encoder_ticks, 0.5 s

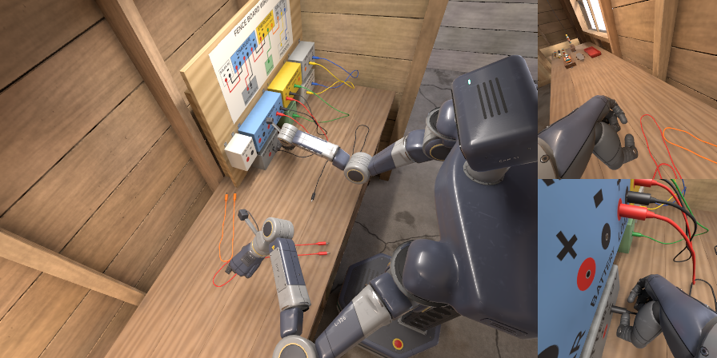R joints -3 49 10 50 -31 -77 107, 691 -294 57, 50 19 -85, -12 -95 -29, 11, tips 17 29 106, 17 65 108, 7 44 75, -10 40 66, -21 40 59. L joints 51 82 -94 103 37 -93 135, 555 280 179, 42 -13 -90, -29 -96 0, 11, tips 17 -29 107, 17 -65 108, 6 -43 74, -10 -41 66, -22 -39 59. Torso joints 637. Base. Camera 204 448 1047, 37 -46 -81, -89 -43 -16
2014,2606,2162,2616,1693,1176,3262,11,17,29,106,17,65,108,7,44,75,-10,40,66,-21,40,59,2624,2981,980,3222,2472,994,3581,11,17,-29,107,17,-65,108,6,-43,74,-10,-41,66,-22,-39,59,637,0,0,2048

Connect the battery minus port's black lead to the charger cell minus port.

2000,2420,2154,2969,1792,1091,3004,11,17,29,106,18,65,107,7,44,75,-10,40,66,-22,40,58,2624,2981,980,3222,2472,994,3581,10,17,-29,107,17,-66,108,6,-43,73,-10,-41,66,-21,-40,58,637,0,0,2048
